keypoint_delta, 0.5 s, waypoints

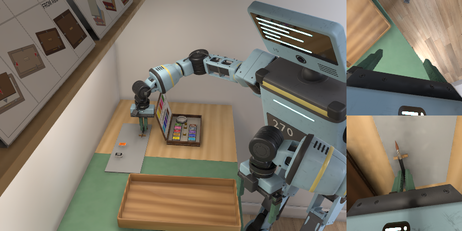R -138 920 1425, 1 100 2, -100 1 8, 8. L 234 705 701, 0 100 0, 56 0 -83, 110. Base. Camera 949, 0 51 86, 100 -1 0

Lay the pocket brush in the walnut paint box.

R515369501494500500509499500 L500500500 B500500500
